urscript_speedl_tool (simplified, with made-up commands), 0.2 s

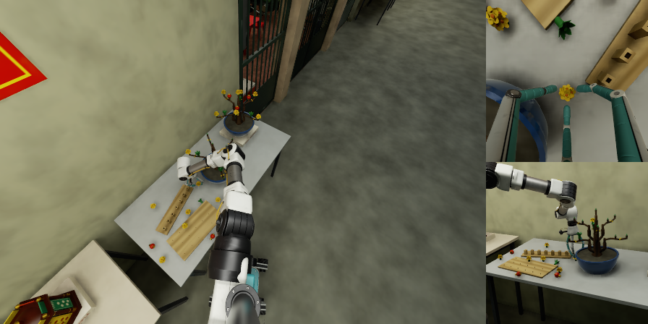R -341 1215 571, 7 100 4, -94 5 35, 47, tips 0 -31 200, 26 15 199, -26 15 200. Base. Head -83 58. Camera 1255, 0 85 53, 100 0 0

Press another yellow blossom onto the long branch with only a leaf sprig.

speedl(in_tool([-0.002, -0.003, 0.035, 0.00, 0.00, 0.00]), a=5)
rq_move(198)
set_thumb([0.000, 0.030, -0.010])
set_index([-0.025, -0.014, -0.009])
set_middle([0.027, -0.015, -0.010])
set_base([0.000, 0.000, 0.00])
set_head([0.00, 0.00])
